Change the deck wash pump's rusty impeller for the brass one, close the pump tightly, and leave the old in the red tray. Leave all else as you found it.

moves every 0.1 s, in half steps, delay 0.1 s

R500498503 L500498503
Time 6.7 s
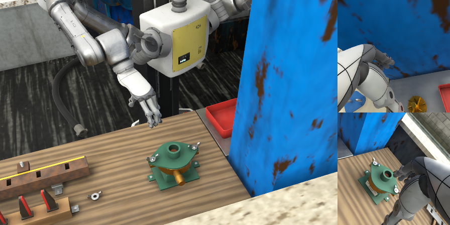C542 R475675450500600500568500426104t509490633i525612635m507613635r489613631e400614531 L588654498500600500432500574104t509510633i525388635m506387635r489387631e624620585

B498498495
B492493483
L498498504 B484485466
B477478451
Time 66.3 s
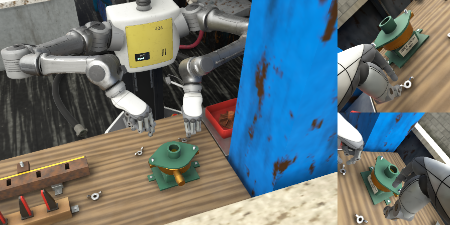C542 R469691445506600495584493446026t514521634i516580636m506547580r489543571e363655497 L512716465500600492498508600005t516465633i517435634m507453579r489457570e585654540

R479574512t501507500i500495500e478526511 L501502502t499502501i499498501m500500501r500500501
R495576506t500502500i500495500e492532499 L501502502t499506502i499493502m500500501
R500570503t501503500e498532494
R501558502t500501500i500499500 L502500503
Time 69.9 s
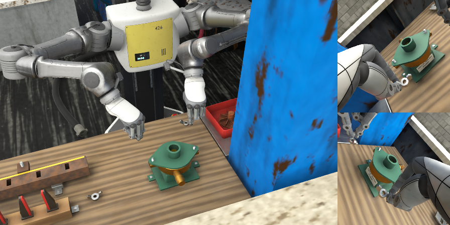C542 R469693437506600495580492441000t517543634i518558635m507549568r489547560e369655492 L515693455501600493489507599000t517459634i518444636m507451568r489454560e579645538

R542496424t502522491 L522500416t502478491
R534500437497502500500t502522491 L519502433497502500500t502478491
R521510461t502521491 L512508458t502478491
R512518479t502521491 L506518477t502478491
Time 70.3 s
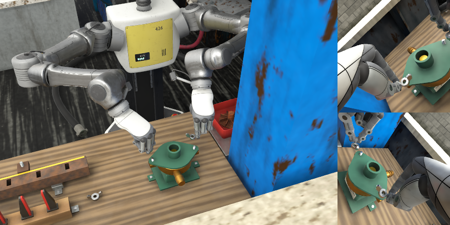C542 R477692423506600496580493440000t517543634i518558635m507549568r489547560e379657487 L518693439500600493491507599000t517459634i518444636m507451568r489453560e574648534

R505516494t502522491 L501516492t502478491
R503506500t502522491 Lt502478491
Rt502521491 Lt502478491
Rt502521491 Lt502478491
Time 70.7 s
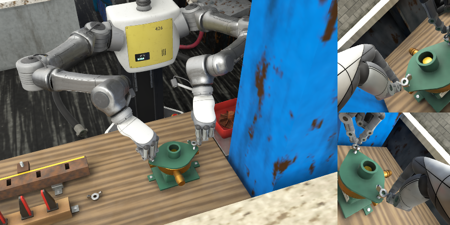C542 R478696420506600495580492440000t517543634i518558635m507549568r489547560e381659486 L519695436501600493491508599000t517459634i518444636m507451568r489453560e573650532

Rt502521491 Lt502478491
R501500502502500499500t502521491 L504500502497500502500t502478491
R500500500503500498500t502521491 L504500502495500503500t502478491
R500500500503500498500t502521491 L504500502495500506500t502478491
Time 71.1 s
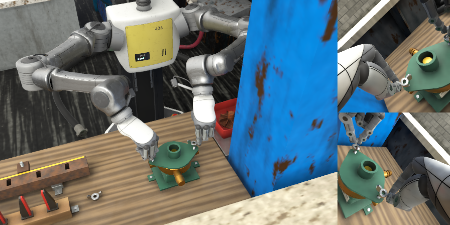C542 R478696420507600495580492440000t517543634i518558635m507549568r489547560e381659486 L519695436500600492491508599000t517459634i518444636m507451568r489453560e573650532

R498500501503500498500t502521491 L503500500496500505500t502478491
R500502503t502521491 L503502500498500504500t502478491
R500504503t502521491e504496499 L501504502t502478491
R501504502t502521491e504498499 L501506504t502478491
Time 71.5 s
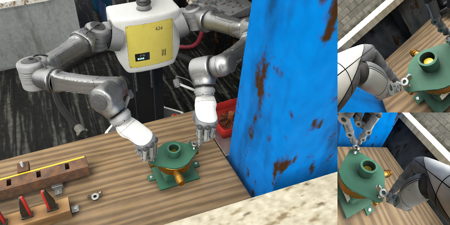C542 R478696419508600498580492440000t517543634i518558635m507549568r489547560e381659486 L519696435497599489490511599000t517459634i518444636m507451568r489453560e575652533

R502504503t502521491 L501506504t502478491
R501506504t502521491 L501506502t502478491
R501508504t502521491 L501508502t502478491
Rt502521491 Lt502478491
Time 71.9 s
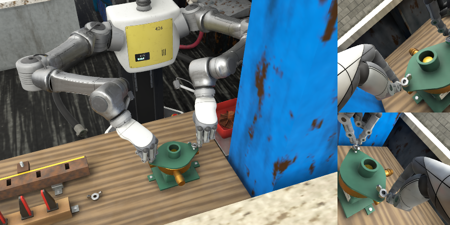C542 R478698420508600498580492440000t517543634i518558635m507549568r489547560e381659486 L519698435497599489490511599000t517459634i518444636m507451568r489453560e575652533

R501500502t502521491 L501500504t502478491
Rt501521491i504479490 Lt502478491
Rt501521491 Lt502478491
Rt501517494i503483493 Lt502482493i504518492
Rt501507498i501493498 Lt500493498i501507498
R501496502t500499500i499500500 L502498503t500501500i500499500
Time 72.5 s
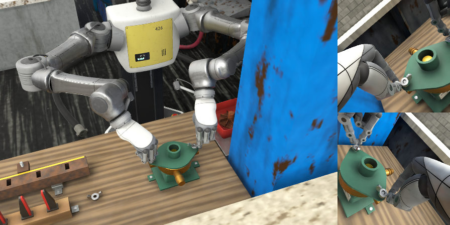C542 R478698420508600498580492440000t517543634i518559635m507549568r489547560e381660486 L519698435497599489490511599000t517459634i518443636m507451568r489453560e575653533

Ri500501500
R501498502t500499500 L501498502t500501500
Ri500501500 Li500499500
Rt500498499i500502499 Lt500502500i499493501
R501496509503500508500t499494499i499507499m500500502r500499503 L491498504510500498500t499506500i499489499m500501503r500501503
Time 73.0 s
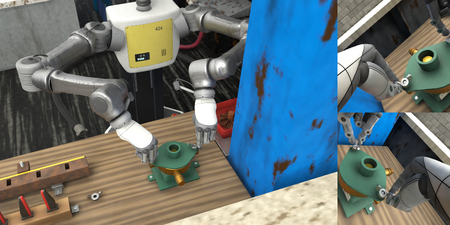C542 R478698419508600498580492440000t517541634i518560636m507549568r489547560e381660486 L519698435497599489490511599000t516462634i518444636m507451568r489453560e575653533

R500494514504500517500t498489500i498511500m500497505r500499505 L476498504520500493500t498510499i498483497m500502507r500501505
R496494515503500515500t498488501i499512501m500500506r500499506 L458496510518500495500t498511500i498481498m500503506r500501506
R486498512t498489501i499511501m500498506r500499506 L451496520t498511500i499488500m500500506r500501506
R476498512t498489500i500510500m500500507r500499505 L458496542t498510500i500492501m500499505r500501505
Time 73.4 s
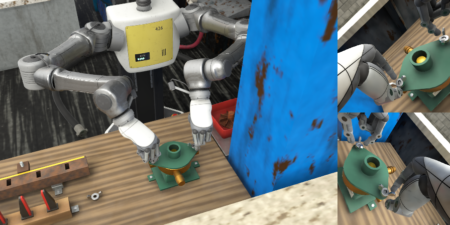C542 R477698421501600500580499440012t515531634i516571635m507547572r489546565e383658485 L515698436500600499490501600014t515471634i516427634m507454574r489454565e569651530

R469496515t498489500i500511500m500500506r500498504 L475498559t498510500i500494501r500502504
R465496527m500500502 L504498561t498509500i500492500
R464498540t499495500i500504500m500501501 L526498555t499505500m500500502
R481498550m500500501r500500501 L543498531t500501500
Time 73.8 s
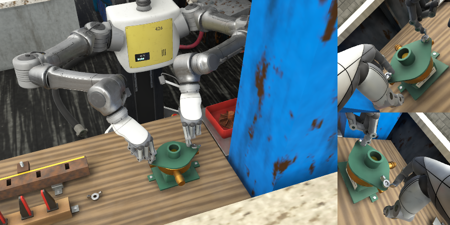C542 R471698424500600500580500440033t513518634i516587636m507547579r489544570e377657488 L509698446500600499490501600034t513483634i516413636m507453578r489456571e571648532

R505498553 L552498505t500499500i500503500
R533498540i501495500 L546498475
R549500522i501495500 L531500457
R553500495i501497500 L502502450
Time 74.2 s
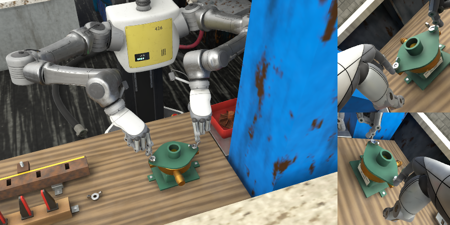C542 R471698433500600499579500439035t513516634i515587636m507547580r489544571e373657490 L518698447500600499491501600034t513484634i517416635m507453580r489457571e577649535

R544502472e552502476 L475502457i499496500
R521500456i501502500 L456500479
R495498452i500504500 L449498504i500496500
R470496465i500505500 L459496532
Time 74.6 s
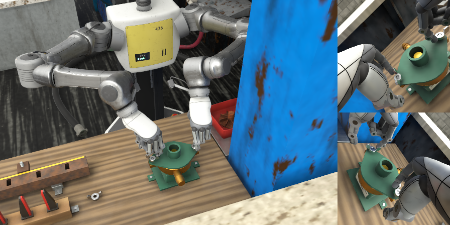C542 R479699427500600500580500440032t513516634i517581635m507547580r489544571e382657486 L514699439500600500490500600034t513484634i516414635m507453580r489457571e569650530

R454496483 L473496548
R450498508i499503500 L501496553i501503501
R457498530 L528498546
R482498547i499497500 L547498525i500507500
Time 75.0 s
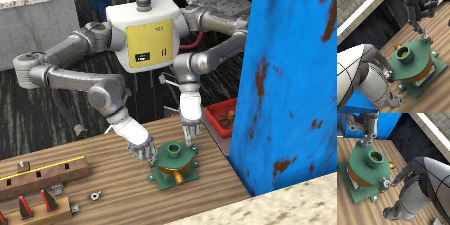C542 R470699425500600500580500440037t513516634i517590635m507547580r489544571e375657489 L510699447500600499490501600038t513484634i516408636m507453580r489457571e574648533

R505498553i499495500 L554498501i500508500
R530498543i500493500 L545500473i499505500
R547498525i501493500e527498486 L527500454i499502500
R553500499e546498478 L497502451i499499500
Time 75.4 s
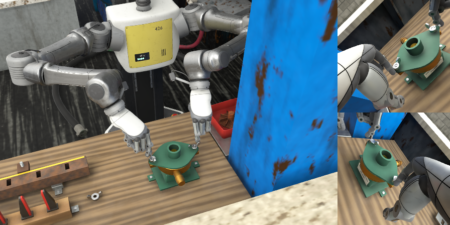C542 R470698433500600499579500439035t513516634i514587635m507547580r489544571e372657490 L518698447500600499491501600033t513484634i517418636m507453580r489457571e577649535

R547502477i502499500 L474502460i499496500
R521502461i501502500 L460502484i499493500
R498498455i501504500 L454498508i499493500
R488496469i500505500 L467496516
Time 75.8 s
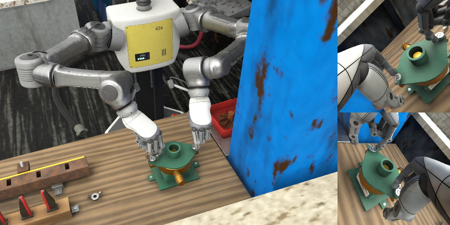C542 R479699429500600500580500440032t513516634i517580635m507547580r489544571e381657486 L515699439500600500490500600033t513484634i516417636m507453580r489457571e570651531

Ri499506500 L481496511i501499500
Ri499504500
Ri498503500 Li502502500
Li502503500
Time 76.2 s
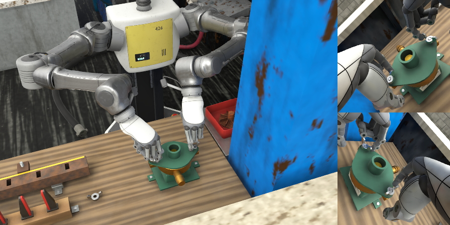C542 R477699425500600500580500440034t513516634i517586635m507547580r489544571e381658486 L510699441500600500490500600036t513484634i515411635m507453580r489457571e568650530

Li502504500
R489498498 L498498514i501505499
R471498491i499500500 L491498533i501505499
R459498497 L499498547
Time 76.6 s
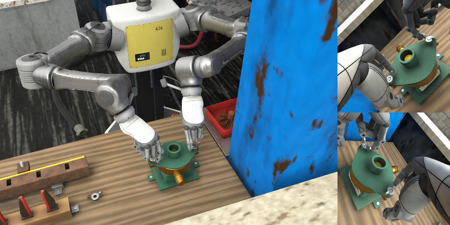C542 R477699425500600500580500440035t513516634i516588635m507547580r489544571e381658486 L510699441500600500490500600036t513484634i516412635m507453580r489457571e569649530

R454498518i499498501 L519496548i501506500
R468498537 L542498532
R490498551i500494500 L553498506
R517498549i501493500 L549500480i499503500
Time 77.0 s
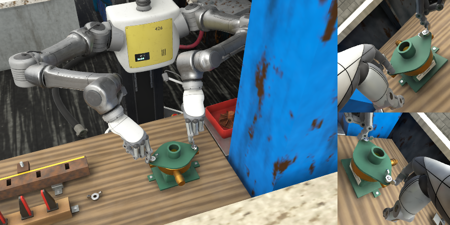C542 R469699427500600500580499440037t513516634i515591636m507547580r489544571e374657489 L513699449500600499491501600034t513484634i518415635m507453580r489457571e575648534

R540500536i502493500 L532500458
R551500513i502495500e538500481 L505500452i498498501
R551500489i502498500e547502477 L479502456i498495501
R536500467e550502477 L460502474i498493501
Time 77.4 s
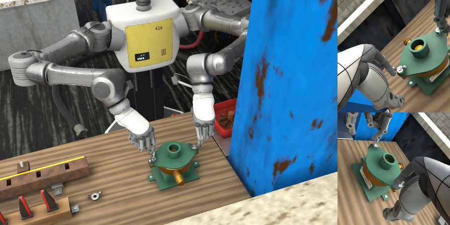C542 R476699433500600500580500439032t513516634i516581636m507547580r489544571e377657487 L518699441500600500491500600031t513484634i517421635m507453580r489457571e573650532

R514500454i501504500 L448500500i499493500
R486498456i500505500 L455498527i500495500
R463496468i500506500 L472496547i501498500
R451496490i499505500 L496496554
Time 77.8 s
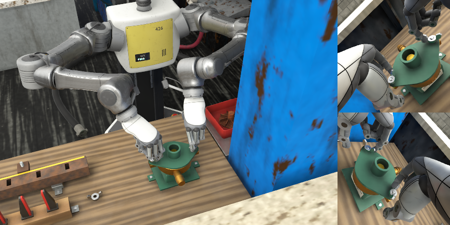C542 R478699425500600500580500440032t513516634i518582635m507547580r489544571e382657486 L511700441500600500490500599036t513484634i514411636m507453580r489457571e569650530

R452496515i499502499 L522496548i502504500
R465498537 L542498529i501507500
R487498551i499497500 L555498505i500508499
R513498550i499495500 L548500478i499506499
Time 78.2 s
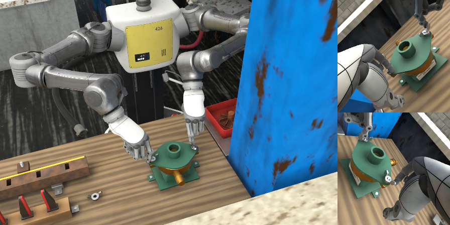C542 R468699428500600500580500440037t513516634i516591635m507547580r489544571e372657490 L514699449500600499491501600035t513484634i517413636m507453580r489457571e577649535

R538500540i500493500 L532500458i499502500
R549500517i501494500 L504502451
R551502493i502497500 L477502457i499496501
R538500471 L458500478i499494500
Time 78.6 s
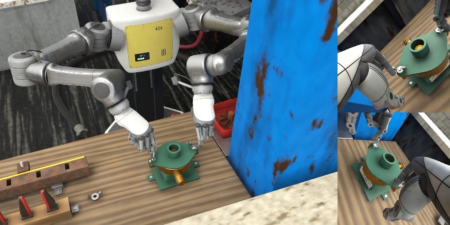C542 R475699433500600500579500439033t513516634i515582635m507547580r489544571e377658488 L518699441500600500491500600031t513484634i517420635m507453580r489457571e572651532

R518500456i501503501e541502481 L448498502i499494500
R492498454i500505501 L457496523i500496500
R469496466i500505501 L475496534
R459496483i499505500 L493496535
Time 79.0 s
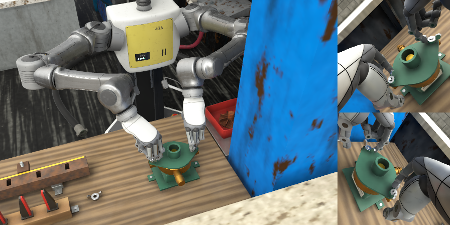C542 R478699426500600500580500440033t513516634i517582635m507547580r489544571e382658486 L510700441500600500490500600035t513484634i515412635m507453580r489457571e568649530

R461496503 L501496529i502504500
R472496515 L506496523i502507500
R483496521i499497500 L508496521i501511500
R491496521i499495500 L511498519i501513500
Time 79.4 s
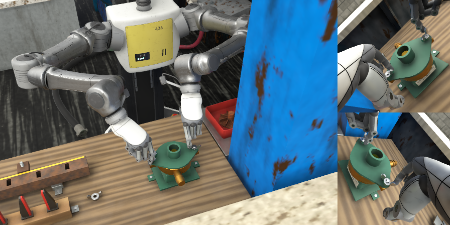C542 R471699424500600500580500440037t513516634i517591635m507547580r489544571e376658488 L510699446500600499490501600039t513484634i516405635m507453580r489457571e571648532

R493498522i500492500 L512498516i500515500
R496496522i500492500 L511496512i499516499
R500496524i501490500 Li499518499
R503496522i502488500 Li499519499
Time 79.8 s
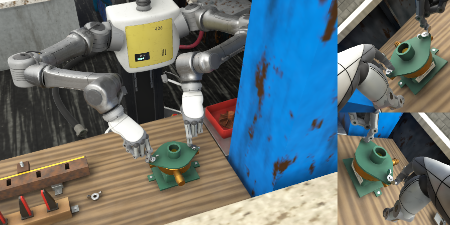C542 R469699428500600500580500439038t513516634i514593635m507547580r489544571e373657490 L511699447500600499491501600039t513484634i518406636m507453580r489457571e574648533

Ri503485500 Li499521498
Ri504484500 Li498521498
Ri504482499 Li498522498
Ri505481499 Li498523498
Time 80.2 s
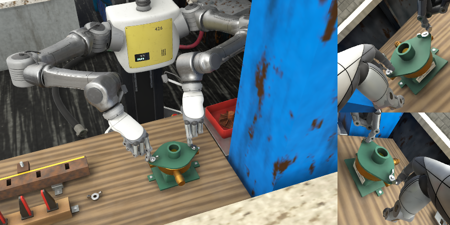C542 R469699429500600500579500439038t513516634i513593635m507547580r489544571e373657490 L511699447500600499491500600038t513484634i518408636m507453580r489457571e574648533

Ri505480499 Li498524497
Ri505479499 Li499524497
Ri505478498 Li499524496
Ri506477498 Li500525496
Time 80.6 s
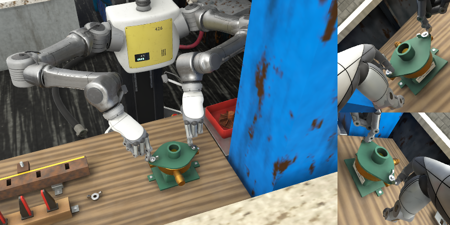C542 R469699428500600500579500439038t513516634i514592635m507547580r489544571e373657490 L511699447500600499492501600037t513484634i517410636m507453580r489457571e574648533

Ri506477498 Li500526496
Ri505476497
R503496515i505476497 Li500526496
Ri505475497
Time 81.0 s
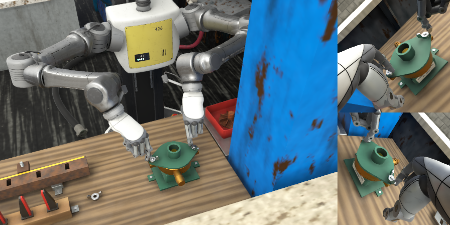C542 R469699428500600500579500438037t513516634i515590635m507547580r489544571e373657490 L511699447500600499492501600036t513484634i517411635m507453580r489457571e574648533

Li500527495
Ri504474496
Ri504474496
Ri504473496 Li501527495
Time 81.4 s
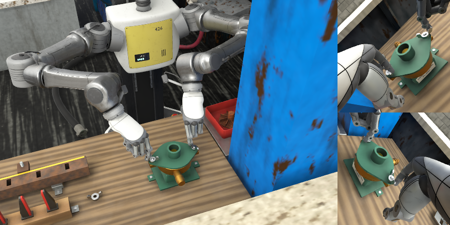C542 R469699428500600500579500438036t513516634i516589635m507547580r489544571e373657490 L511699447500600499492501600035t513484634i516412635m507453580r489457571e574648533

Li501528495
Ri505472495
hold
Ri505472495
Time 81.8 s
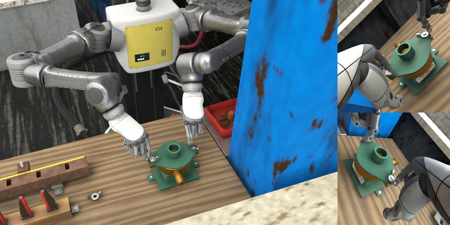C542 R469699428500600500579500438036t513516634i516588635m507547580r489544571e373657490 L511699447499600499492501600035t513484634i516413635m507453580r489457571e574648533

Ri504472495 Li502527494
R502496510t499495500i504477497 L504496509t499504500i501522496
R502494499t499491500i504481498 L496494501t499508500i500517497
R503482490t499491500i504485499 L493482493t499510500i499508499
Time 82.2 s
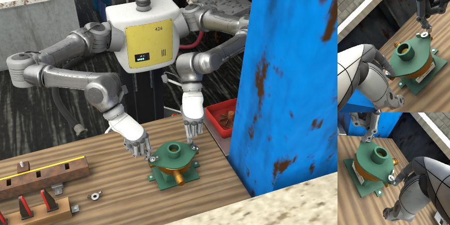C542 R469699428500600500579500438037t512513634i517587636m507547580r489544571e373657489 L510699447500600500492500600032t513486634i517422635m507453580r489457571e573648533

R506462488i503489499 L494462485i498489502
R521444488i502495500e537480486 L504448475i499478503
R547432487i501503501e558470481 L527438462i500479501
R549432500i497516501 L538434471i501486500
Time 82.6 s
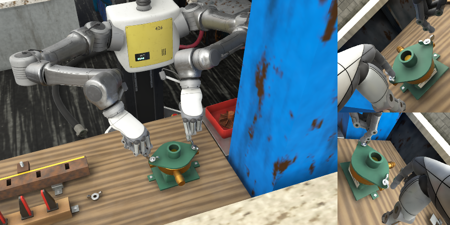C542 R470693425500600500580500439039t511506634i520576635m507547580r489544571e377655488 L509693444500600500490500600043t511494634i515417636m507453580r489457571e569646532

R520432528i496518500 L536436509
R481436550i496514499 L521438551
R458442562 L506442574
R455456561 L501454575
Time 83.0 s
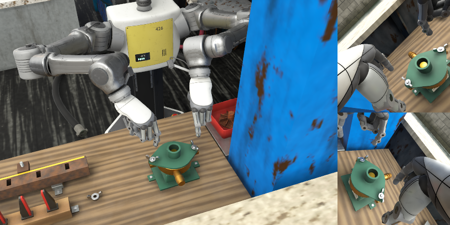C542 R473678430500600500580500440049t511506634i516595636m507547580r489544571e377647490 L516679446500600499490501600050t511495634i516404636m507453580r489457571e573639537

R460468550 L502466565
R470476538 L504476551
R478480528 L502482538
R488486521 L501488526
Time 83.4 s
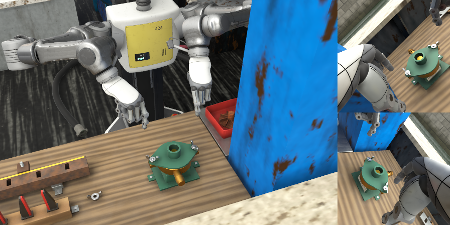C542 R466672439500600499580499440050t511506634i516596635m507547580r489544571e370645495 L516672457500600499490501600050t511495634i516404636m507453580r489457571e578635541

R494492512 L500492514
hold
hold
hold
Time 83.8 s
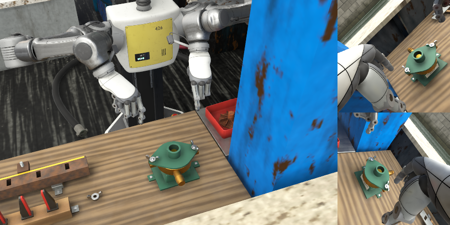C542 R464671441500600500580500440050t511506634i516596635m507547580r489544571e368645496 L516671460500600500490500600050t511495634i516404636m507453580r489457571e579634543

hold
hold
hold
hold
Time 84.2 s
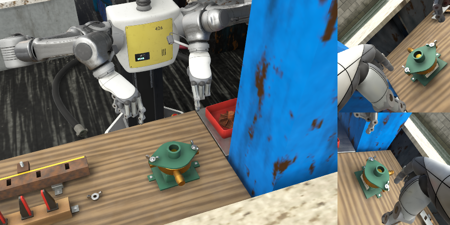C542 R464671441500600500580500440050t511506634i516596635m507547580r489544571e368645496 L516671460500600500490500600050t511495634i516404636m507453580r489457571e579634543

hold
hold
hold
hold
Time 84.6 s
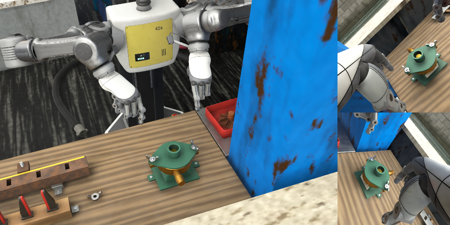C542 R464671441500600500580500440050t511506634i516596635m507547580r489544571e368645496 L516671460500600500490500600050t511495634i516404636m507453580r489457571e579634543

done
